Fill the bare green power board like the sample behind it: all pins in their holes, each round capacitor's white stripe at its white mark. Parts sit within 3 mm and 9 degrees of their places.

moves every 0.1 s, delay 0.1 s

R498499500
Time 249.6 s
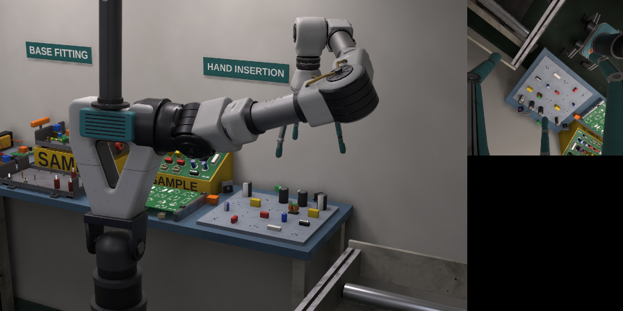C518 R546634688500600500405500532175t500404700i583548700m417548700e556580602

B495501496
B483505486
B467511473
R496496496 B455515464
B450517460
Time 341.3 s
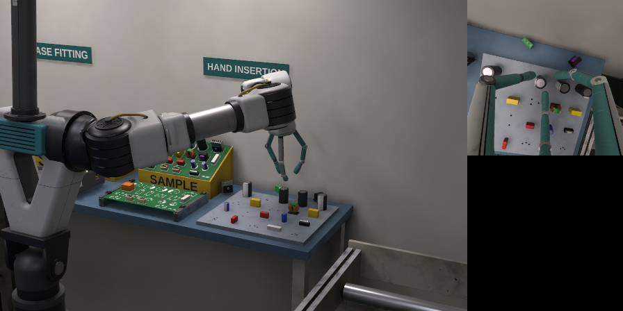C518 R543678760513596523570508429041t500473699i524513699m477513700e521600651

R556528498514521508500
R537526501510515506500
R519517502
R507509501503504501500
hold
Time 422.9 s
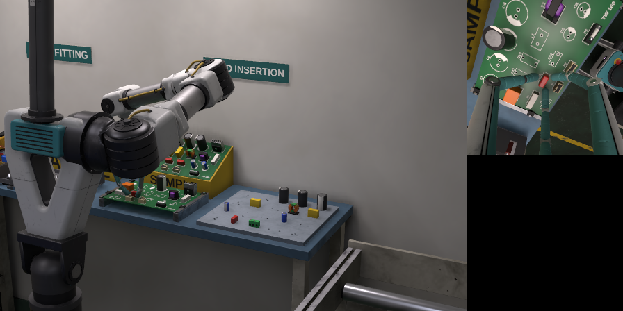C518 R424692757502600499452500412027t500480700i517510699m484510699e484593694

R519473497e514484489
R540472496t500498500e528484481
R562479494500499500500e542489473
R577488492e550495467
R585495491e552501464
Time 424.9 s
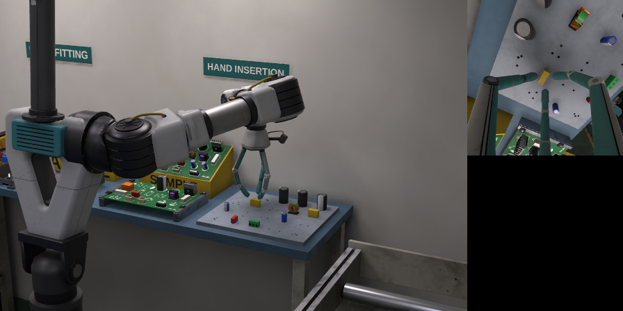C518 R516690749500600501454500411032t500477700i520511699m481511699e525596659

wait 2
R498505500
R498512500499500500500
R499515500
R499514500
R499508500
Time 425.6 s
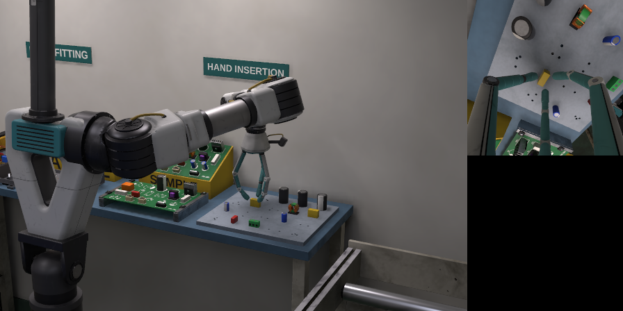C518 R515693749500600500454500411032t500477700i520511699m481511699e525598660

Rt500503500i497499500m502499500
Rt500506500i496498500m504498500
Ri496498500
Rt500506500i496498500m504498500
Rt500506500i496498500m504498500
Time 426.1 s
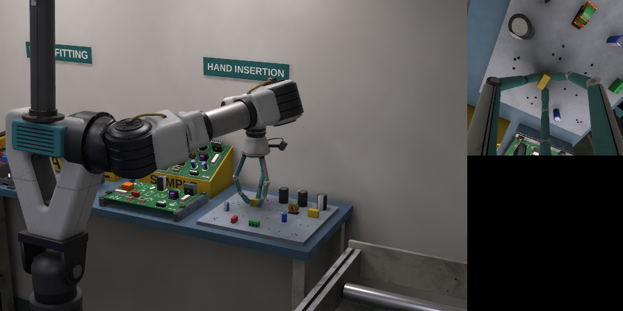C518 R515695749500600500454500411024t500483700i516509699m484510699e525598660

Rt500501500i496497500m504498500
Rt500506498i494496498m505496498
Rt500516494i482488492m517488493
Rt500527489i472482485m528482486
Rt500529487i472481485m528481485
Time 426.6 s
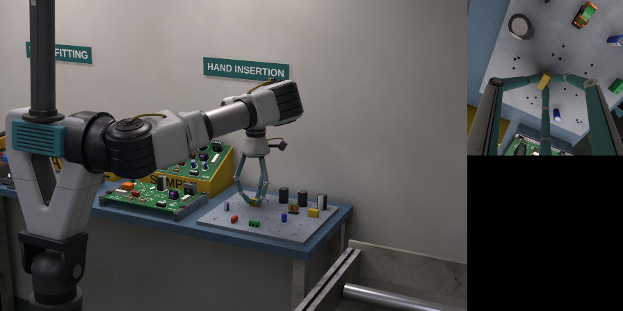C518 R515695749500600500454500411015t500486700i510508699m489508698e525598660

Rt500529488i475481486m525481486
hold
Ri476480486m524480486
R499492499
R498483500
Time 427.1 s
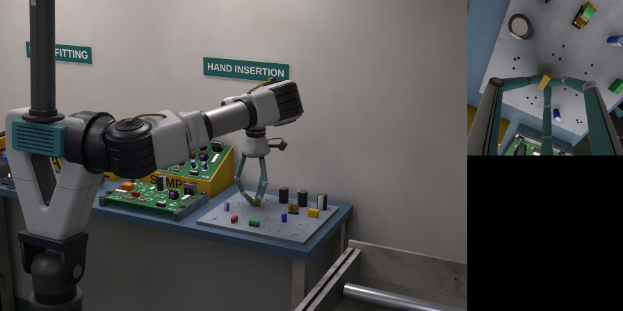C518 R515695749500600500454500411008t500487699i504508696m496508697e525598660

R494466501
R485452502500502500500e496479499
R466447506500514500500e490472505
R446451511500527500500e482470515
R427466515500538500500e474474526
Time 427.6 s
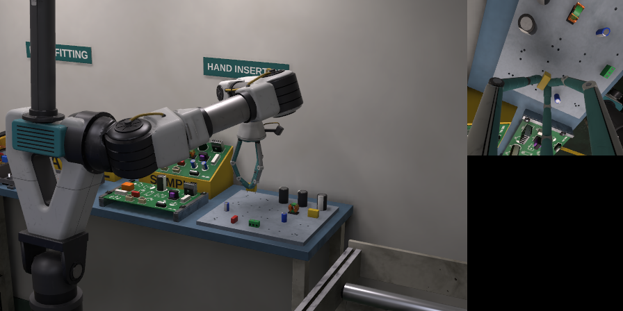C518 R510681750500600500449500414008t500487699i504508696m496508697e524593660

R417480518500543500500e470481532
R412492518499544500500e464486538
R410497519500545500500t500520492i476485487m525486487e461489538
R410498520500545500500e456490540
R421499516500539500500t500496504i504501504m498501504e460492533
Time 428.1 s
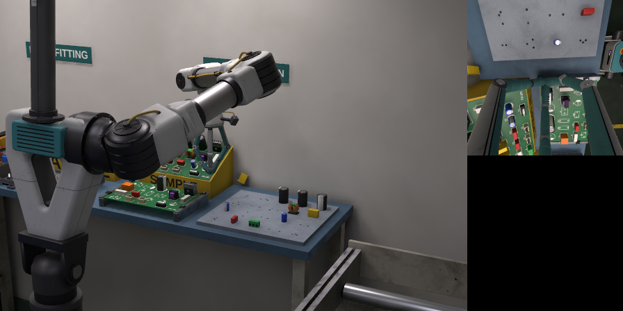C518 R479675758501600500411501455000t500496696i503503695m496503696e512584672

R447499510500527501500t500497503e472494522
Rt500499502i502500503m500500502e486499512
Rt500504500i498498501m504498500
Ri496498500
Rt500502499i497498499m503498499
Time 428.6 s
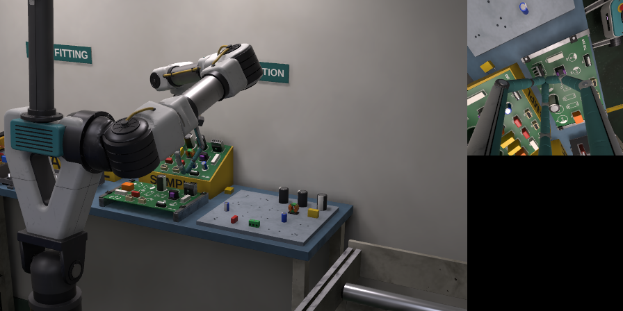C518 R463675761500600500402500483000t500494700i506504700m495503700e501581680

Rt500505498i493496497m507496497
R501499500501502501500t500504498i494496497m506496497
R509501501502508504500t500496500i502501499m498501499
R519502502504515508500t500484500i513507500m487507500
R532504503506524514500t500479500i518511500m481511500
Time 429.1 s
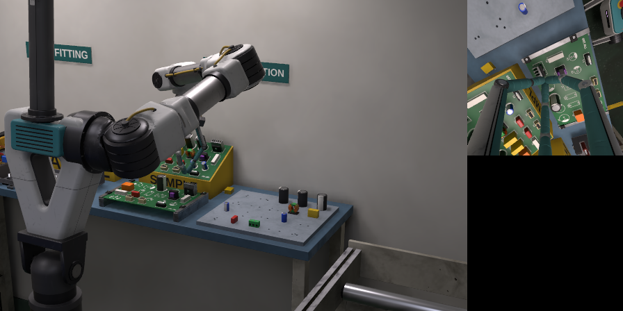C518 R464675761498600501401498487002t500492699i506503699m494503699e502581679

R542506505507531519500e542518466
R548508507506535522500i508505500e542523464
R549510509504536524500t500498500e537528468
R547512511502536525500e531530472
R544514513500536526500
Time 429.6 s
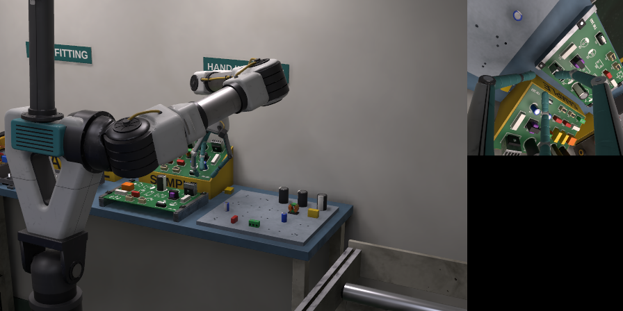C518 R479678765475596514408473526042t500472699i524514699m476514699e516588668

R542515515499536527500
R538516516497535528500
R536517517495535529500
R532518517493534530500
R529519518492533531500e499539506
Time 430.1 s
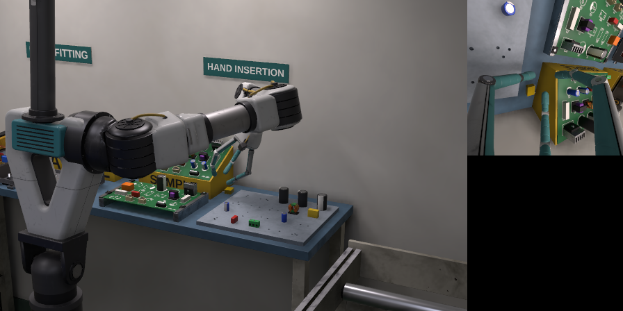C518 R493684772452583528445446564043t500472699i524514699m476514699e524601661

R525520517491531532500e495542510
R522519518490530533500e491548514
R518519518488528534500e484553516
R515518516487526534500e480556518
R510516512487523532500e477552519
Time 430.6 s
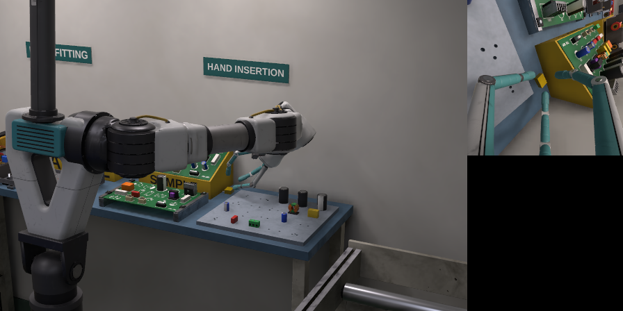C518 R501690780434563542501445584043t500472699i524514699m476514699e523617664

R505513507489518527500e479540516
R501509503492512519500
R499504501496507511500
hold
hold
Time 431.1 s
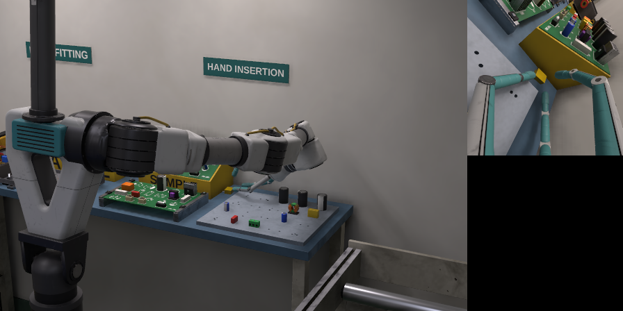C518 R503694784427547549532461586043t500472699i524514699m476514699e517631669

hold
R498498498500500500500
hold
R497499500500499500500t500498500i502501500m498501500
R493501503499497500500
R487504505499496500500
R482507507e468504533
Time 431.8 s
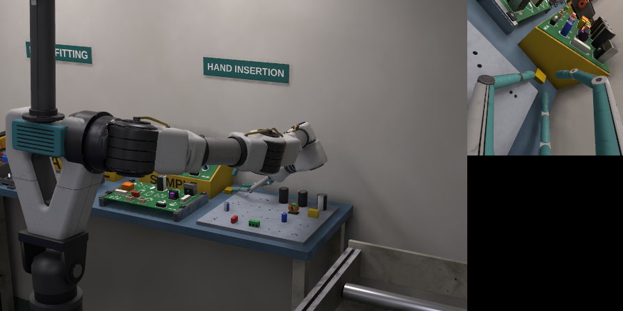C518 R503694784426547548532462586046t500471699i525515699m475515700e515632671

R481508507499498500500e470505527
R483508506e475505521
R485506504t500501500i498499500m502499500e481505515
Rt500505499i493496498m507496498e488504509
R493500499t500502500i498499500m502499500
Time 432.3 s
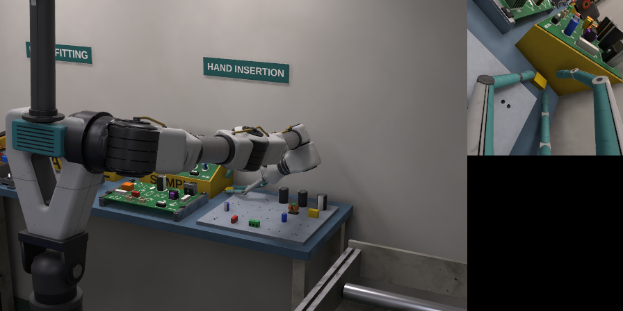C518 R497697788424547545530463588045t500471699i525515699m476515699e504634681

R496499497t500504499i495497499m505497499e496503502
R497499496t500499501i502501501m498501501e498503501
Re500503500
Rm497501501
Rm496501501
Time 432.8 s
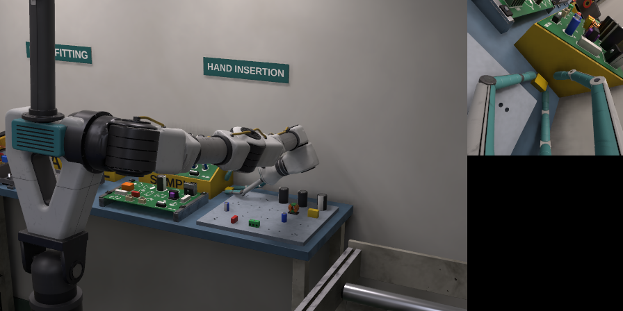C518 R497698788424547545530463588039t500473699i522513699m479513699e503634681

hold
Rt500504500i497498500m501498501
Rt500504499i496497499m503497499
Rt500510497i488493496m511492496
R496498497t500514496i483491495m517489494
Rt500508498i492496498m510493497
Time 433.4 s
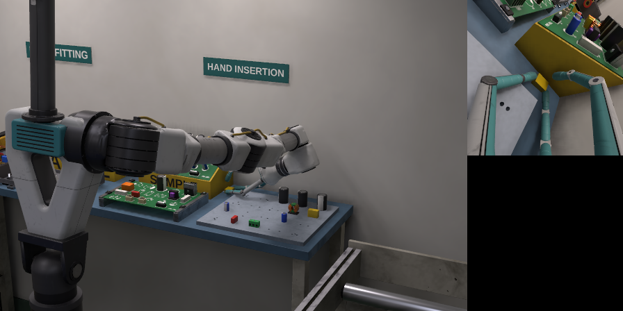C518 R497698788424547545530463588028t500477699i515508697m482513698e503634681

Rt500505499i501500501m504492499
R497496497t500506499i504502502m502489499
R499492496i502501501e507500495
R500486495e514500488
R502479493e522498482
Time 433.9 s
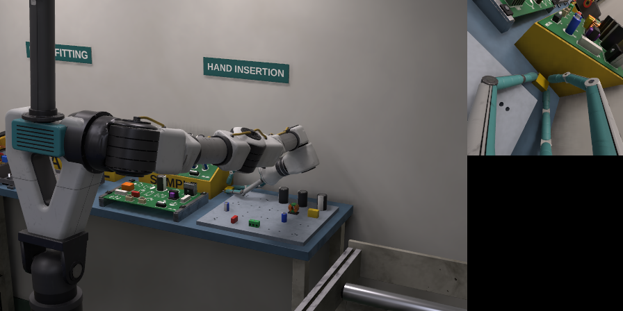C518 R497698788424547545530463588026t500477699i511506697m482513699e504634681

R504474492
R503473492
R502476494
R499483496
hold
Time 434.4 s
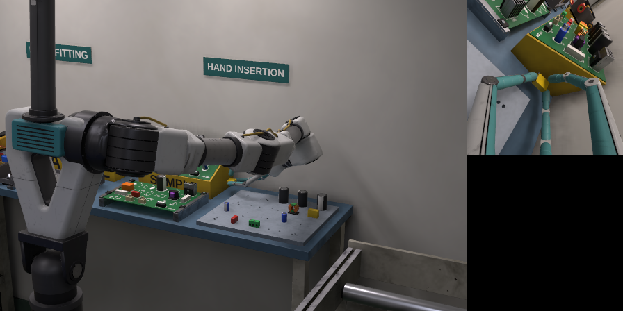C518 R499690786424547545530463588026t500477699i511506697m482512699e513633673

hold
hold
hold
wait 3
R498498497m506490497
hold
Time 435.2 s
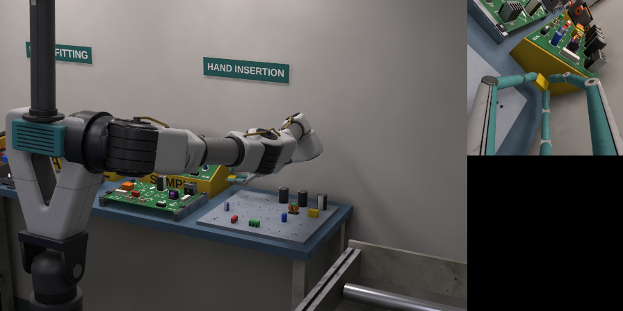C518 R499688786424547546530463588026t500477699i511506697m482512699e514632672

hold
hold
hold
R497494495505494494500
R496489491510487487500
R494481485517478479500
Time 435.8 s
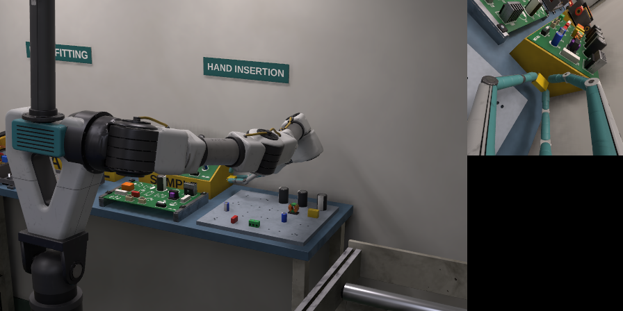C518 R499688786424547545529462588026t500477699i511506697m482512699e514632671

R493477481522472474500
R490474478525467472500e512483490
R487473478527464473500e510483491
R478472480527462474500e508482495
R469474484527460475500
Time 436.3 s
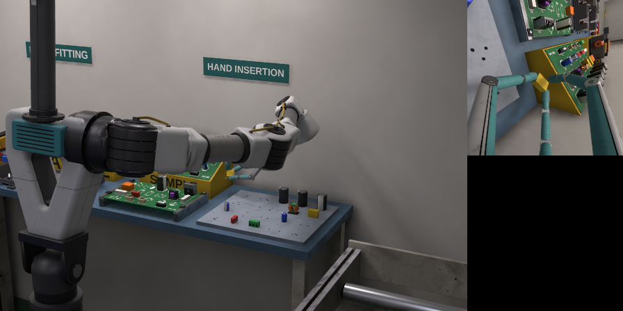C518 R496680778428561532477435572026t500477699i511506697m482512699e520626666

R459475488527459476500
R450476492528457478500
R440477496529456480500e492491512
R433479499529455481500e488491516
R429482500530455482500e486494519
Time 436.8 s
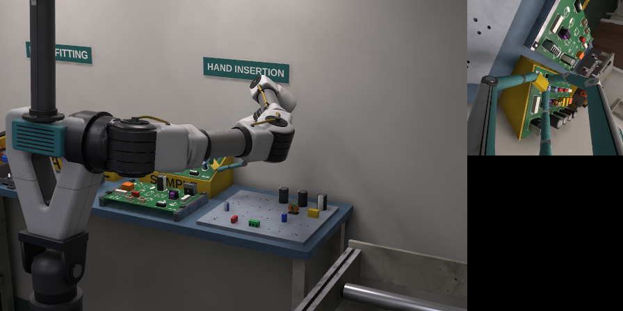C518 R482673773434572519432431525026t500477699i511506697m482512699e520622667

R427487499530454483500e484496519
R429492497530454484500
R430499495530453485500
R433507492530452486500
R435514490530452487500e485511514
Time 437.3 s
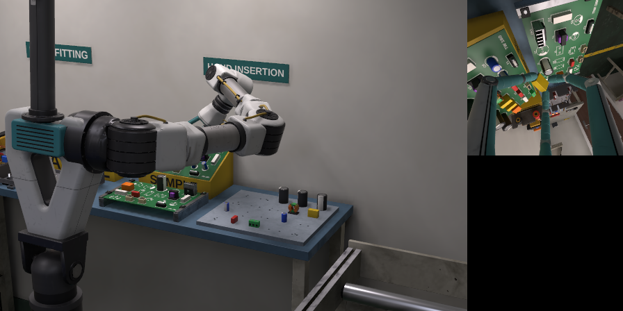C518 R454669772443581511427456447026t500477699i511506697m482512699e513621675

R439521488530451487500e486513512
R444526487529452487500i499499499m508490496e486514511
R453532489526454488500e486517509
R464535491522460490500t500510498i497498499m510489496
R477532495515472493500t500508498i499500500m507490497
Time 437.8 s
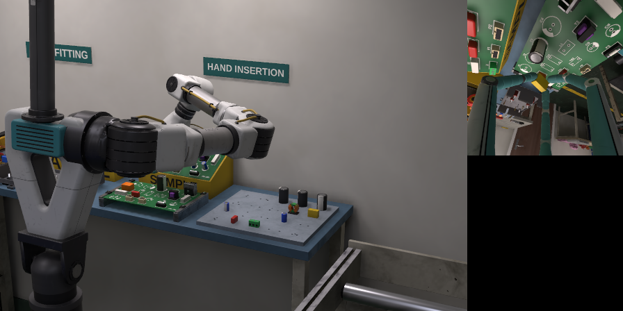C518 R433679768451587509473495404025t500476699i510506696m482512699e508626680

R487527497509484496500t500507498i501501500m505491497
R495517498
R497509499
hold
hold
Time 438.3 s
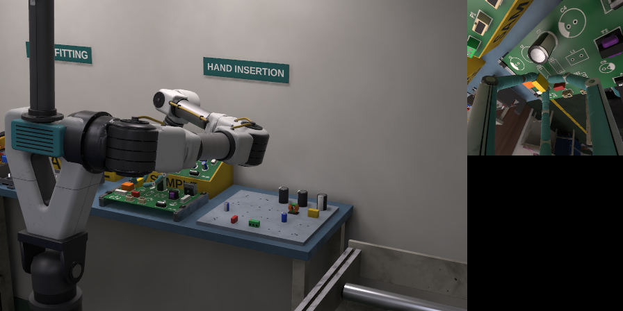C518 R429688767454588509492506400026t500477699i511506696m481512699e506630680

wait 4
R500499500
hold
hold
hold
R499500500
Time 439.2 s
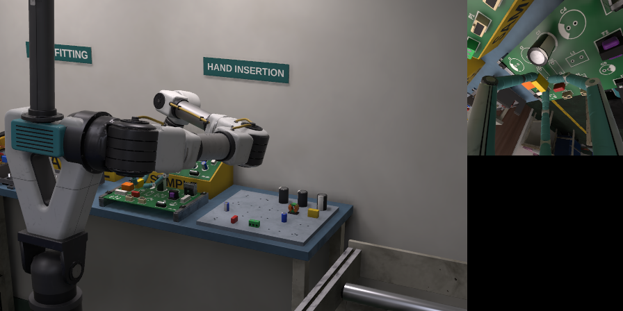C518 R429688767454588509492506400026t500477699i511506696m481512699e506631680

hold
hold
Rt500508498i498499500m509489497
Rt500511497i494497498m513487495
Rt500512497i494496498
Rt500514496i494496498m514485495
